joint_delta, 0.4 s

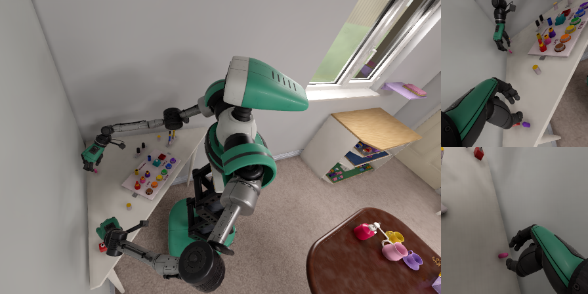R joints 48 10 -22 35 59 -50 -76, 640 -163 54, 20 -5 -98, 50 86 6, 24, tips 15 27 124, 24 67 126, 6 66 125, -10 40 66, -21 39 60. L joints 77 58 -111 90 118 -24 -53, 469 213 89, 2 -4 -100, -52 86 -5, 24, tips 15 -28 125, 24 -67 126, 6 -66 125, -10 -40 66, -21 -39 60. Torso joints 354. Base. Camera 292 571 1019, -28 -66 -70, -96 16 23

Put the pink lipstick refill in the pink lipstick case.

R499501500503499500502499t500500500i500500500m500500500r500500501l500500500 L382470625356630368216500t500499500i500501500r500500499l500500500 B500500500
